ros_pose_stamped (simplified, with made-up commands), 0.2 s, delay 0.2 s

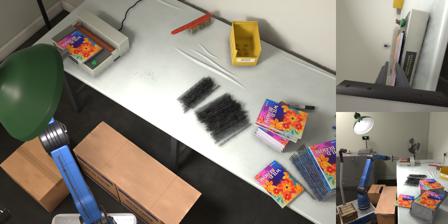R 1162 125 107, 76 -65 -5, -3 3 -100, 25. Camera -282 -443 1759, 53 -1 -85, -1 -100 1
pose: {position: {x: 1.1622, y: 0.1248, z: 0.1068}, orientation: {x: -0.300, y: 0.658, z: -0.627, w: 0.289}}
gripper: {position: 0.0252}

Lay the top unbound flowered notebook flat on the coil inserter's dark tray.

pose: {position: {x: 1.1848, y: 0.1063, z: 0.1072}, orientation: {x: -0.300, y: 0.657, z: -0.628, w: 0.290}}
